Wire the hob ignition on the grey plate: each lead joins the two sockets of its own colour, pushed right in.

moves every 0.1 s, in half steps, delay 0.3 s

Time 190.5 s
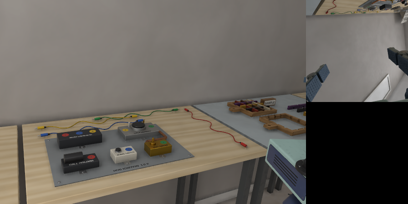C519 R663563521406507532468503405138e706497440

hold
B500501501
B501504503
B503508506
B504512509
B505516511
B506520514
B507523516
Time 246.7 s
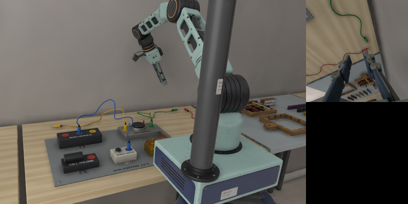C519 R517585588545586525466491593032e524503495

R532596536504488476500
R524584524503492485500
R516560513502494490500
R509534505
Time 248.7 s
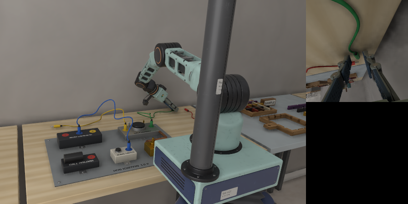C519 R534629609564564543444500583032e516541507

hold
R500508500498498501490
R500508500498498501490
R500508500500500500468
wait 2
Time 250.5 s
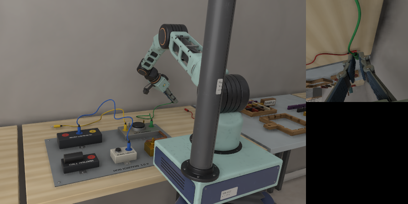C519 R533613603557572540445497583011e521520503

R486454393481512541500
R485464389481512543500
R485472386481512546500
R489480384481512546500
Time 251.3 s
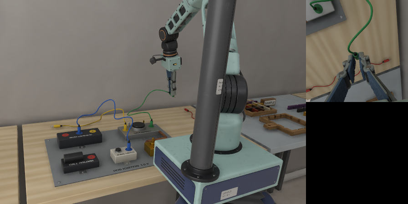C519 R527591559511598516462489592011e549480477

R491504384481510543500
R491506384483510542500
R491514384483510539500
R490520385486508537500
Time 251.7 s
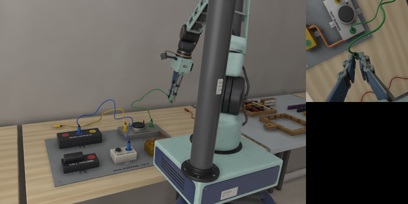C519 R526590533479598503474491596011e561472462

R489534394488506533500
R488552402487506528500
R491564428489504522500
R496564457493504513500
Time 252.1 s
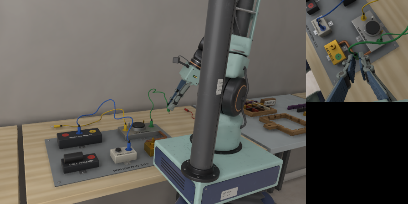C519 R524593508452588496483495598011e566468451

R498550478495502507500
R498528491
R499510496
R502504499502500499500
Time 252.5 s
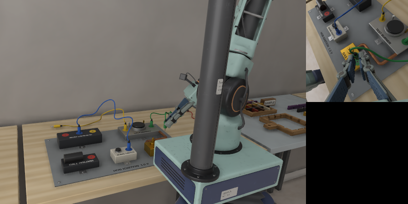C519 R522606492437577492487500599011e580474458

R501500502
hold
hold
hold
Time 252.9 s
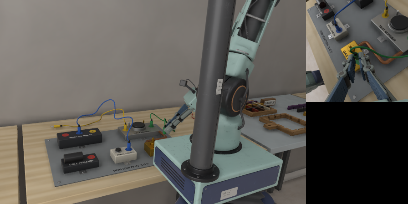C519 R522609491437577492488500599011e583477461

R499504498
R499510498498500501500
R499514498
R502516499498500501500
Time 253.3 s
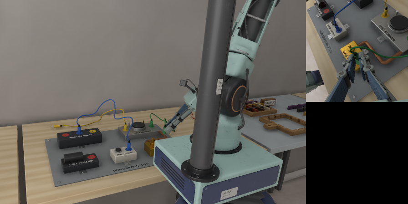C519 R522609491437577492488500599011e583477461

R500518497
R500518500
R500518500
R500518500
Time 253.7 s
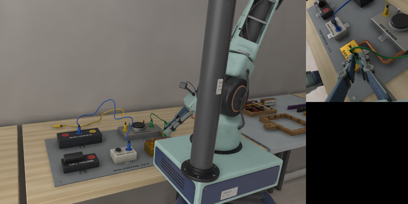C519 R521612491436576491488501599011e586480464

R500518500
R499518498
R499514498
hold
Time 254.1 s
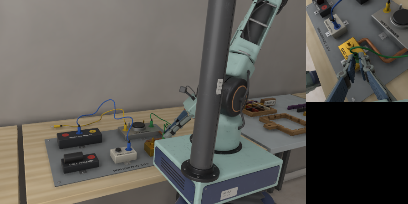C519 R521616491435576491488501599011e589483468

hold
R500512500
R502516499
R502518499499500496500
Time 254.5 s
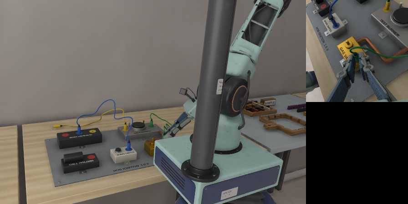C519 R521617491435575492488500599011e591485469

R502518499
R502520499
R502518499
R502518499499500493500
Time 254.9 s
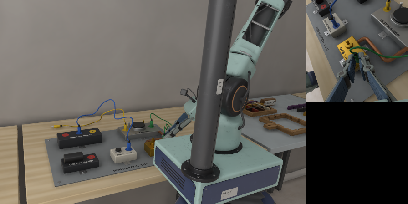C519 R521618491434575492488500599011e592486470

R504520499
R504522499
R504524499
R504526499
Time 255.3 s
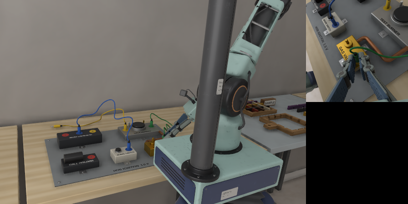C519 R521619491435575492488500599011e592487470

R504528499500500490500
hold
hold
R502516499
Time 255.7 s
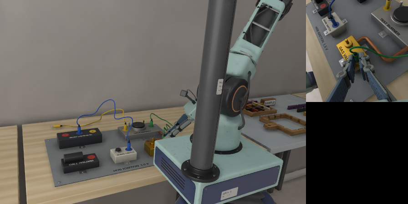C519 R521619491434575492488500599012e593487471

R502508499499500493500
R502502499499500496500
R500498497
R500496497
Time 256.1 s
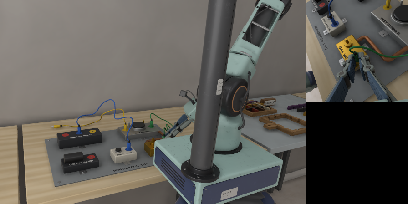C519 R521619491435575492488500599011e593487471

hold
hold
R502496499498498501520
hold
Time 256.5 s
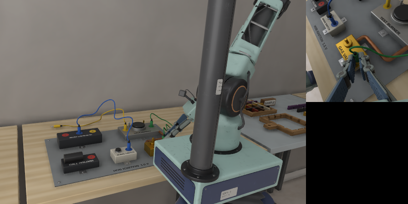C519 R521619491436577492488501599011e591486470

hold
hold
hold
hold
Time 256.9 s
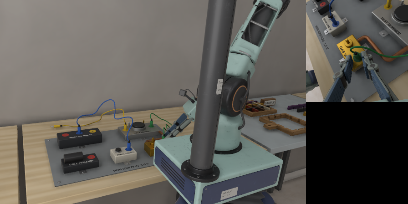C519 R521619490436576491487501599030e591486470

R500498500
R503492500
R511474501
R519448505
R524422511491508505500
R531404519477522513500
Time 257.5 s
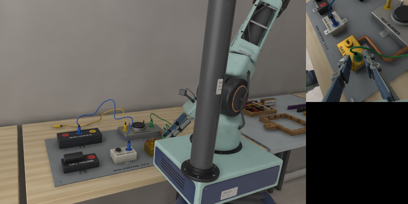C519 R522618491436576491487501599032e590485469

R533400532463534522500
R536402548454542526500
R537418562449546529500
R537440575447548530500
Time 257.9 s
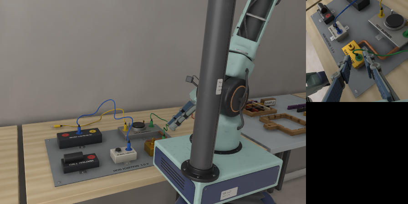C519 R527602493433573490495508600032e582475457

R536458584445550531500
R532476585447550530500
R531486583447550530500
R530492581449550529500
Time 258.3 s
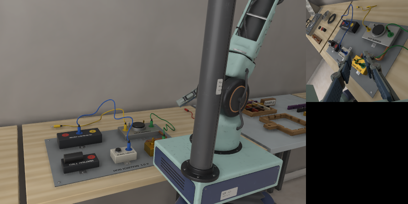C519 R535584506417555492522544587032e586477458

R528496580449550529500
R526500577450548527500
R526502577447550527500
R524504575447550527500
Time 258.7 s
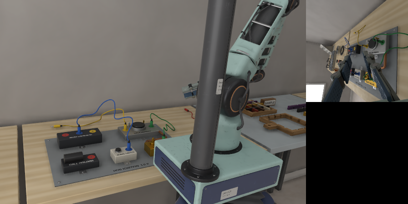C519 R542580524407536507534579551032e596486466

R523504574447550527500
R523504574449550526500
R523506574449550526500
R522506575447550527500
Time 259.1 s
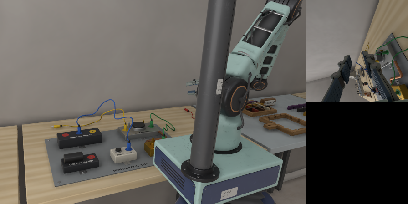C519 R547580540407524529526597503032e600493470

R522506575449550526500
R520508576449550526500
R521512578449550526500
R520518582449550526500
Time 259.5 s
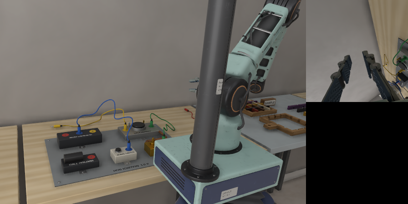C519 R552581557418522552499592460032e600493472

R518524583449550526500
R516532584446550525500
R512546585448550524500
R508560583449550526500
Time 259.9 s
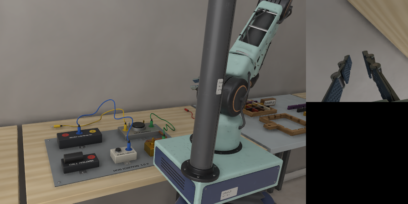C519 R557584574435531569463567435032e594491475

R503576580450550524500
R499586572453544522500
R494588556463536517500
R494578541475526510500
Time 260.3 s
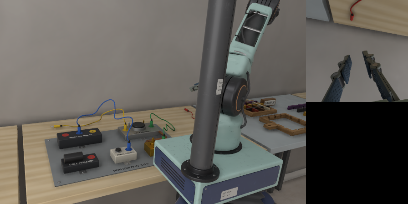C519 R560593593453549573429528435032e588494483

R493554523488514504500
R496530511
R498512504
R498504501499500498500
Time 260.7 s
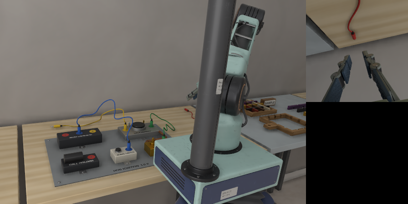C519 R559611605464563568412501452032e583506495

hold
R500500500
hold
R498506501
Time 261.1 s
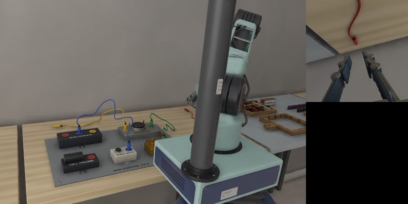C519 R558616607465564568411500454032e582509497

R495514507
R490530513
R488544517503500500500
R488550514
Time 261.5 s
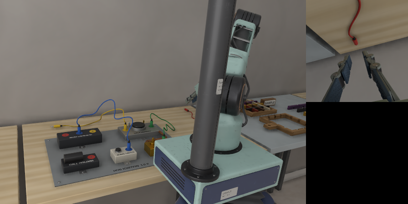C519 R558616607465565568411500454032e582509498

R495544509
R498534504
R500522503
R500512500
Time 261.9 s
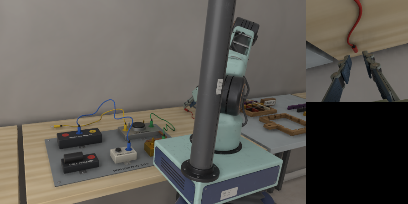C519 R556624610465564568411500454032e583517501

hold
hold
R500510500499500498490
R500510500499500498490
